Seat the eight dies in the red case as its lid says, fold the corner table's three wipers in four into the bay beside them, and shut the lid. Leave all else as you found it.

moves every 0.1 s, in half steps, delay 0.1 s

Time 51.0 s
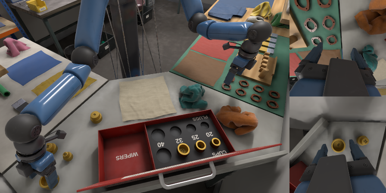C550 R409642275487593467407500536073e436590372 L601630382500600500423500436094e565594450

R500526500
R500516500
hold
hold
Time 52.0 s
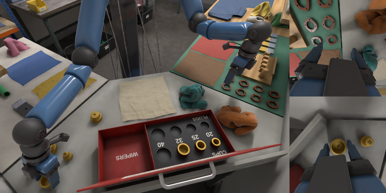C550 R409647275487593467407500536052e436590373 L601630382500600500423500436094e565594450

R500498500500500500490
R500498500500500500490
R500498500500500500490
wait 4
R500484500
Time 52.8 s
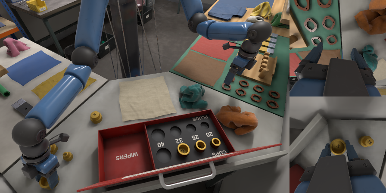C550 R409647275487593467407500536050e436590372 L601630382500600500423500436094e565594450

R501468501
R504450504
R513440510500502500500
R534436520500506500500
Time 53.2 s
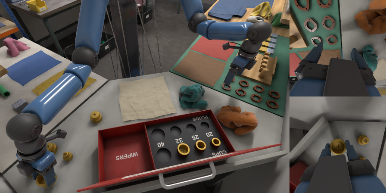C550 R410639276487593467407500536050e436590373 L601630382500600500423500436094e565594450

R553438532500508500500
R565436538500508500500
R569438539500510500500
R579450535500512500500
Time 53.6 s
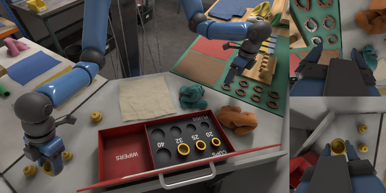C550 R421625283485593467409500542050e442595376 L601630382500600500423500436094e565594450

R586462528500512500500
R593478521501512499500
R597492514501512499500
R600498511500512500500
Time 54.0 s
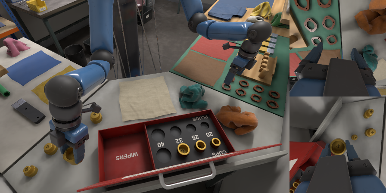C550 R441618288482593469413500550050e451598379 L601630382500600500423500436094e565594450

R602500510500512500500
R600500511500512500500
R599498510499512499500
R599498510499512499500
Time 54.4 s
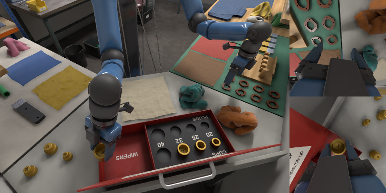C550 R463619290479593471419500558050e461598379 L601630382500600500423500436094e565594450

R599498510501512499500
R597500511501512499500
R597498511500512500500
R600498511500512500500
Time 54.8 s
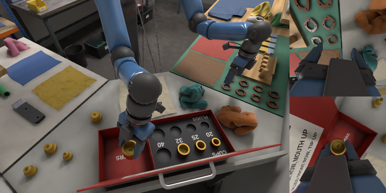C550 R485619292477593473425500566050e472594378 L601630382500600500423500436094e565594450

R597498511499512499500
R586502511499510499500
R572506508500508500500
R548514503500506500500
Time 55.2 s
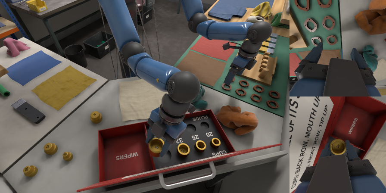C550 R505619294474593475431500572050e483589377 L601630382500600500423500436094e565594450

R527524502
R511530503
R503532503
R499530501
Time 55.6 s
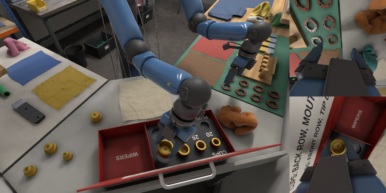C550 R511625295474593476432500573050e487587377 L601630382500600500423500436094e565594450

R500526500
R500514500
hold
R499496501500502500500
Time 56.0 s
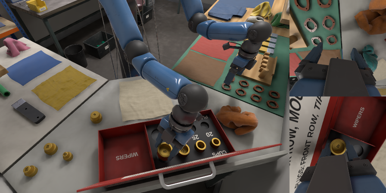C550 R511630295474593476432500573050e487588378 L601630382500600500423500436094e565594450

hold
R500498500
hold
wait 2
R500502500
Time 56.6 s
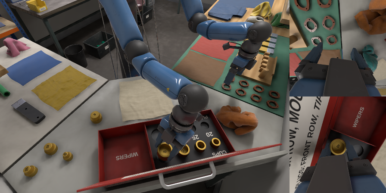C550 R511630294474593476433500574050e487587377 L601630382500600500423500436094e565594450

R499510499
R499512499
R499512499
R500512500
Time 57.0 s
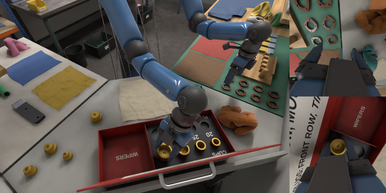C550 R511632294474593476433500574050e487587377 L601630382500600500423500436094e565594450

R500512500
R501512501
R499510501
R499510501
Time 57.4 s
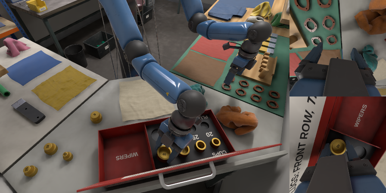C550 R511636294473593476433500574050e487588377 L601630382500600500423500436094e565594450

R500510500
R500506500
hold
hold
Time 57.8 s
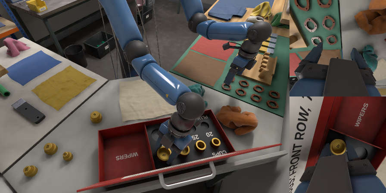C550 R510637294474593476433500574050e487588378 L601630382500600500423500436094e565594450

R500498503500500500510
R500498503500500500506
R500498500
R500500500
hold
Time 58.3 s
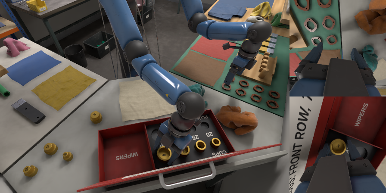C550 R511637294474593476433500574057e487588378 L601630382500600500423500436094e565594450

hold
hold
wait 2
R500484500
R500468500
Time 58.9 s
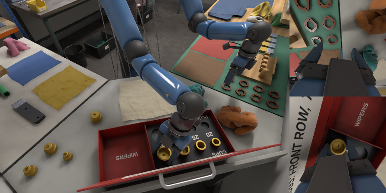C550 R510637294473593476433500574056e487588378 L601630382500600500423500436094e565594450

R499452501
R493444504500498500500
R472452517499494501500
R446468530497490503500
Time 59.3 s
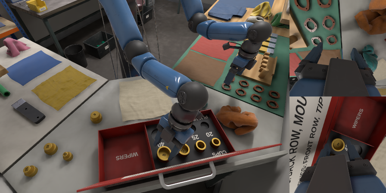C550 R509627295474593475432500573056e487588377 L601630382500600500423500436094e565594450

R427486543496486504500
R419494549494482506500
R413498551494482506500
R413498551496484504500
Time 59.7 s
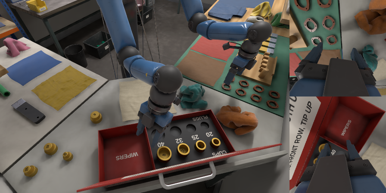C550 R493623304475591468423501564056e478600387 L601630382500600500423500436094e565594450

R413500551496484504500
R415502553499482504505
R415504553500482503500
R416504551501482501500
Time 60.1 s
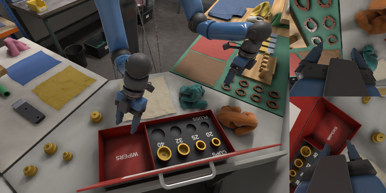C550 R475623316477590463416501554056e466611400 L601630382500600500423500436094e565594450

R416506551503484500500
R417506553506484500500
R419506554507482499500
R417508553507482499500
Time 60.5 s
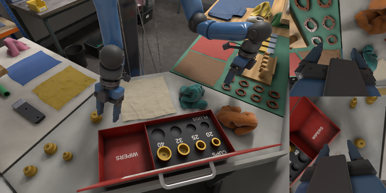C550 R456624328483591463409500542061e457616413 L601630382500600500423500436094e565594450

R419510551507484499500
R426516550509486497500
R444532538510490496500
R467546524513494496500
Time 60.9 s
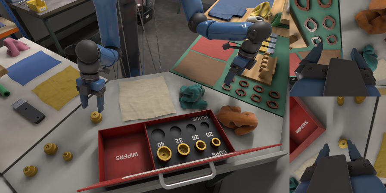C550 R440628339490593466405501530061e452619423 L601630383500600500423500436094e565594450

R487554513514496497500
R497556506513498499500
R500548503507500499500
R499536501
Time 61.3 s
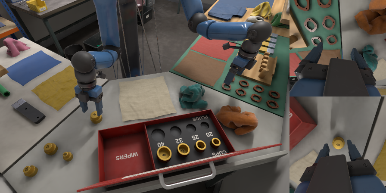C550 R437640341493596475404500527061e451619426 L601630382500600500423500436094e565594450

R500530500
R500526500
R501514501
R500504500
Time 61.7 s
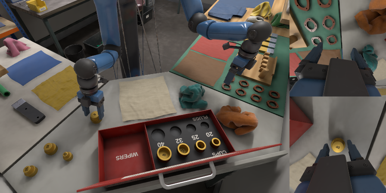C550 R437646341493597475404500528061e451619429 L601630383500600500423500436094e565594450

hold
hold
R500498500500500500460
R500498500500500500460
R500500500500500500460
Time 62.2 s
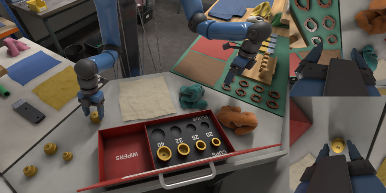C550 R437646341493597475404500528060e451619429 L601630382500600500423500436094e565594450

R501500501500500500460
R500500503500500500461
hold
hold
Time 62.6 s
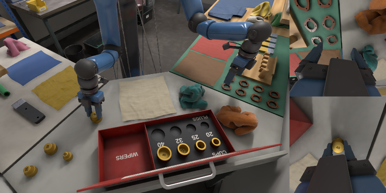C550 R437646341493596475404500528038e451619429 L601630382500600500423500436094e565594450

R500500500
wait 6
R500500497
hold
hold
hold
R500486500
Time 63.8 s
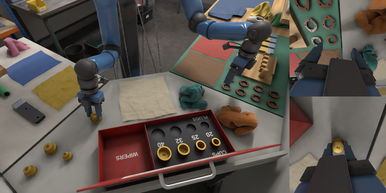C550 R437646341493597475404500528038e451619429 L601630383500600500423500436094e565594450

R500470500
R506452497
R514440495497502500500
R537438483490506498500
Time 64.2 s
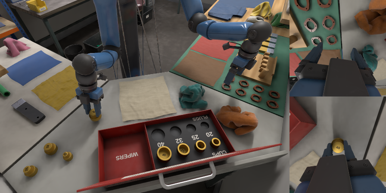C550 R438638341493596474404500528038e451619427 L601630382500600500423500436094e565594450

R560442475483510497500
R573444468480510497500
R577444467479510496500
R580450467482512496500
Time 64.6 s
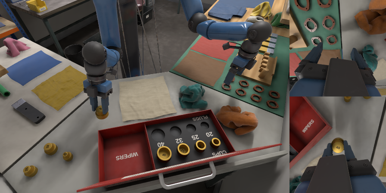C550 R451626335492593463406506534038e453618422 L601630382500600500423500436094e565594450

R584458468486512494500
R588472467493512496500
R591486470499512496500
R592494471503512494500
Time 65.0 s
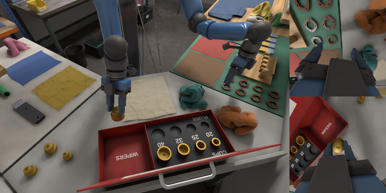C550 R470618327491590457410511543038e458616414 L601630382500600500423500436094e565594450

R592498471504512493500
R594500470504512493500
R592502471506512494500
R587502474506512494500
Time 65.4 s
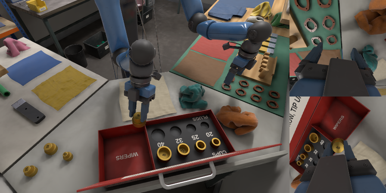C550 R491618320491591461415514552038e467612404 L601630382500600500423500436094e565594450

R577502478506510494500
R554510484509506497500
R531518489510504502500
R514524495510502502500
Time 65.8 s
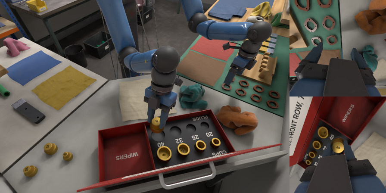C550 R505621316490594467420512558038e476606396 L601630382500600500423500436094e565594450

R506524497510500504500
R500524497510500504500
R499524499510500504500
R500522500510500504500
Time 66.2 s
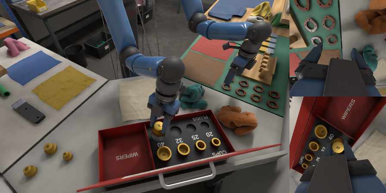C550 R507627315487596475420505559038e478604393 L601630382500600500423500436094e565594450

R501518499508500503500
R500510500504500501500
hold
hold
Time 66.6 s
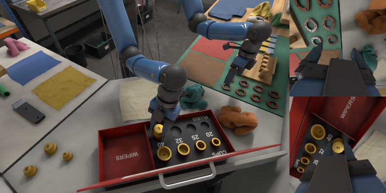C550 R507630314485597479420500560038e479602391 L601630382500600500423500436094e565594450

hold
R500498500
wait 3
R499504499
R499510496
R499512499
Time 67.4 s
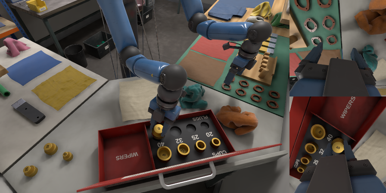C550 R507631314485597479420500560038e479603391 L601630382500600500423500436094e565594450

R500512500
R500512500
R500512500
R499512501
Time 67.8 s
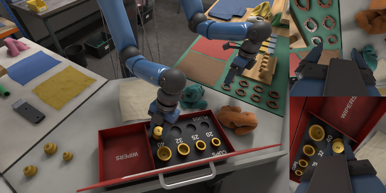C550 R507634314485597479420500560038e478603392 L601630382500600500423500436094e565594450

R499510501
R500506500
hold
hold
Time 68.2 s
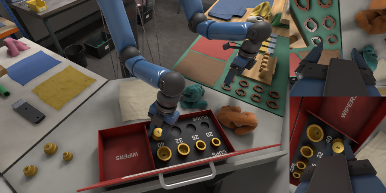C550 R506636314485597479420500560038e478603392 L601630382500600500423500436094e565594450

hold
hold
hold
R500496503
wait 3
R499500501500500500510
R499500501500500500507
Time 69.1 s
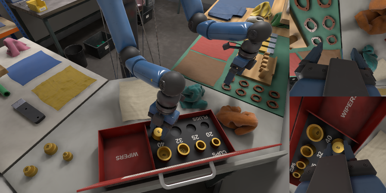C550 R507636314485597479420500560038e478604393 L601630382500600500423500436094e565594450

R500498500
hold
hold
hold
